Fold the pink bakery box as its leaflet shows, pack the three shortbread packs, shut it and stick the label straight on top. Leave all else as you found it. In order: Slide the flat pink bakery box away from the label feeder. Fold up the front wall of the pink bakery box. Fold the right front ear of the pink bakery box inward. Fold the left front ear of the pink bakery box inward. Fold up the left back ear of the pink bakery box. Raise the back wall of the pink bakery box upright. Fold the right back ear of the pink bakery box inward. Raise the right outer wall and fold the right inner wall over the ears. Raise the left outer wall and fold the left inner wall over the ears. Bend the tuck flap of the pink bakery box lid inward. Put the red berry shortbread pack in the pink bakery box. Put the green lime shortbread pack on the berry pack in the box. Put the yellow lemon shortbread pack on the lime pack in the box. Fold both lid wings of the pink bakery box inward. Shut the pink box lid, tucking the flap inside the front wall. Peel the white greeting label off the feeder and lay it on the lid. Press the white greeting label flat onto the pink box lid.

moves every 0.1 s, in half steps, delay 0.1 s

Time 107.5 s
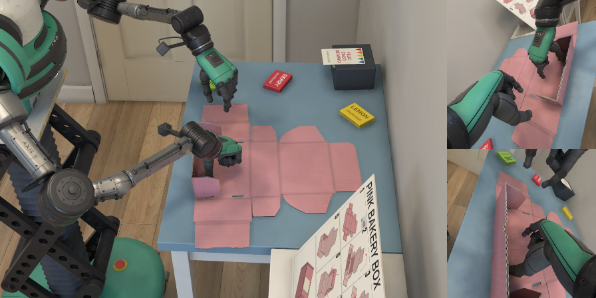C542 R481805563500600500549500587050t515503625i514593626m506544573r490540565l479540559e411745484 L482781598502600497431504572028t515483625i515424625m506457574r490460566l479461559e407752676

L583526517485540493500
L614538524481552489500i500505500
L615544526479554487500t500497499
L597552523481548489500t501490497i501509498m500500498r500500498l500500499
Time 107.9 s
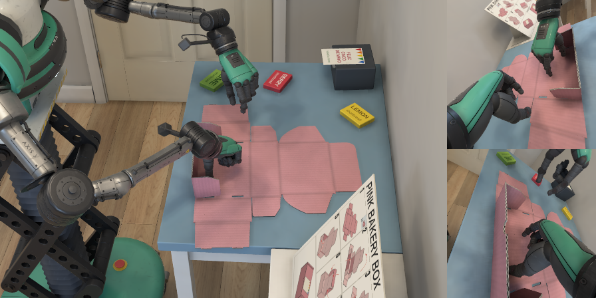C542 R481805563500600500549500587050t515503625i514593626m506544573r490540565l479540559e411745484 L500787602506599486457515589018t515476625i515429625m506457574r490460566l479461559e417750671

L572560517482540493500t500497499i500502499m500500501r500500499l501500500
L548568512488530495500t500493499i500507499m500500499r500500498l500500499
L532566509493524496500t499505501i499497501m500500501r500500501l500500501
L517546504496514499500
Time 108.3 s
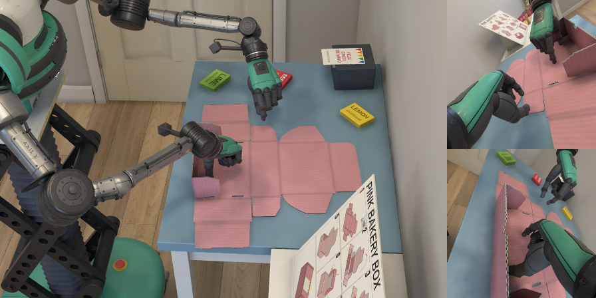C542 R481805563500600500549500587050t515503625i514593626m506544573r490540565l479540559e411745484 L510799605505597475480526595009t515470623i516435625m506457573r490460565l479461559e427749659

hold
hold
hold
hold
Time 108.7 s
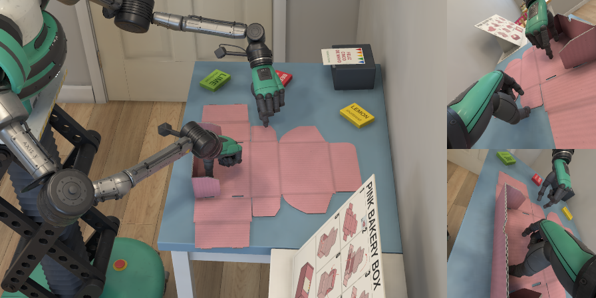C542 R481805563500600500549500587050t515503625i514593626m506544573r490540565l479540559e411745484 L511801605504596474482527595016t515475624i515431625m506457574r490460566l478461560e428748657

L504504501
L506504502
hold
hold
hold
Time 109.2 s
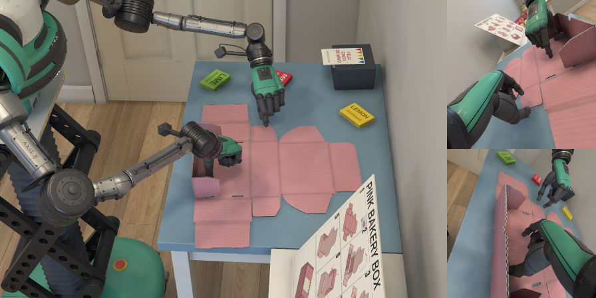C542 R481805563500600500549500587050t515503625i514593626m506544573r490540565l479540559e411745484 L511801605504596474482526595016t515475624i515431625m506457574r490460566l478461560e428748657

L504508498
L504514498
L504520498
L504520501
L504518501
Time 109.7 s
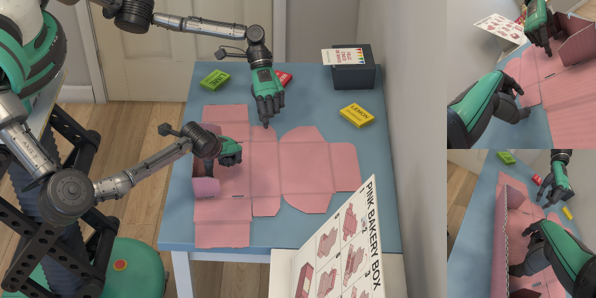C542 R481805563500600500549500587050t515503625i514593626m506544573r490540565l479540559e411745484 L511803605504596474482526595016t515475624i515431625m506457574r490460566l478461560e428748656

hold
L504510498
Lt500501501
Lt500502501
hold
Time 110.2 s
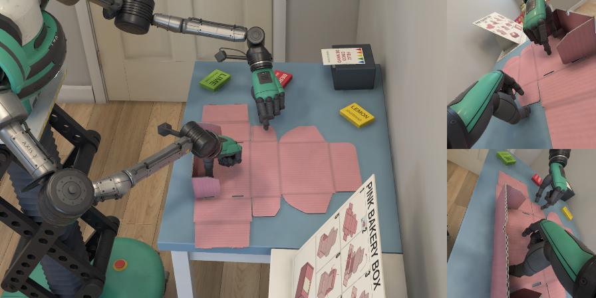C542 R481805563500600500549500587050t515503625i514593626m506544573r490540565l479540559e411745484 L511804605505596474482526595016t516475624i515431625m506457574r490460566l478461560e429748655

hold
L502508494t499502501
L502508489
L502506483502500501500
L503508479
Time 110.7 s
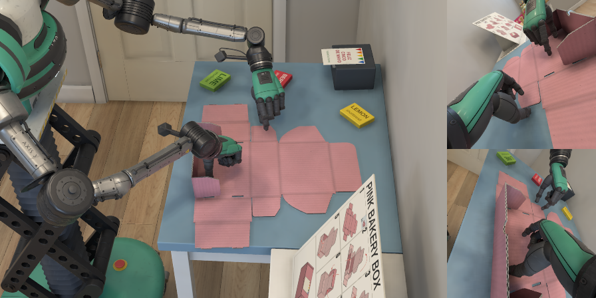C542 R481805563500600500549500587050t515503625i514593626m506544573r490540565l479540559e411745484 L511804604505597475482526595018t514477625i515431625m506457574r490460566l478461560e429748655

L503508479
L503506481
L503506487
Lt501498499
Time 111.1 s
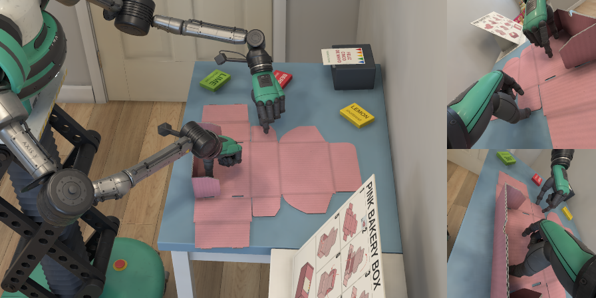C542 R481805563500600500549500587050t515503625i514593626m506544573r490540565l479540559e411745484 L511803601504597475482525595019t514478625i515431625m506457574r490460566l478461560e429749654

L504508495
L504508495t502497499
hold
L506502500t502496499
L504500501487500500500t502495499
L502496501474500496500
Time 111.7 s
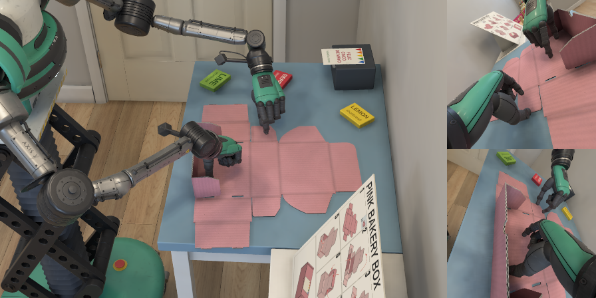C542 R481805563500600500549500587050t515503625i514593626m506544573r490540565l479540559e411745484 L511803601505596473482528594019t515478624i515431625m506457574r490460566l478461560e429749654

L500492503464500496500t502494499
L500490503460500494500
L503490503458500493500t503492499
L502490501461498493500
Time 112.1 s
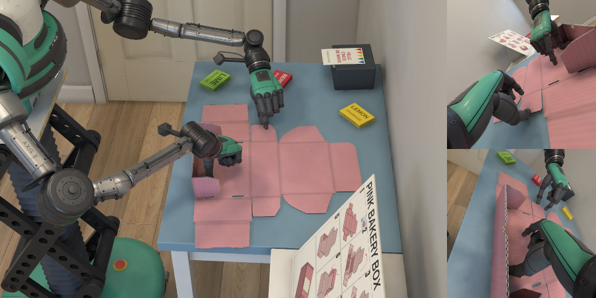C542 R481805563500600500549500587050t515503625i514592626m506544573r490540565l479540559e411745484 L511801602509586450484551584021t514480624i515431625m506457574r490460566l478461560e427751653

L501490498468498494500t503490499
L501490493477500496500t503488499
L503486487487502500500t503487499
L504482483t504485498
